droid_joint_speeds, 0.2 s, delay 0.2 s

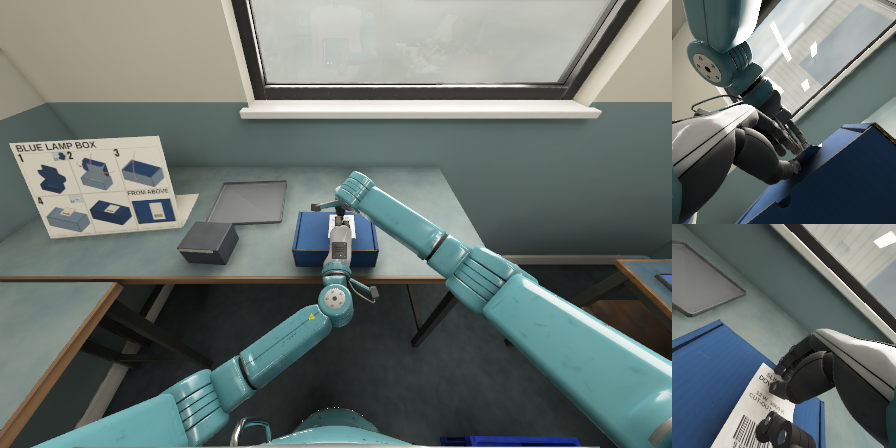R joints 61 4 -58 67 16 -68 54, 635 -13 101, 10 8 -99, 100 0 10, 12, tips 15 34 125, 21 60 126, 4 61 126. L joints 23 1 -54 86 -74 -54 84, 551 -17 114, 82 0 -57, -57 0 -82, 18, tips 15 -28 124, 21 -62 125, 4 -61 125. Torso joints 341. Base. Head 0 46. Camera 136 0 578, 69 0 -72, 0 -100 0

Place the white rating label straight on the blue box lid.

[0.00, 0.00, 0.00, 0.00, 0.00, 0.00, 0.00, 0.84, 0.000, 0.000, 0.000, 0.000, 0.000, 0.000, 0.000, 0.000, 0.000, 0.01, 0.00, 0.01, 0.01, 0.02, 0.00, -0.03, 0.66, 0.000, 0.013, -0.005, 0.000, -0.010, 0.000, 0.000, -0.010, -0.004, 0.000, 0.000, 0.000, 0.00, 0.00, 0.00]
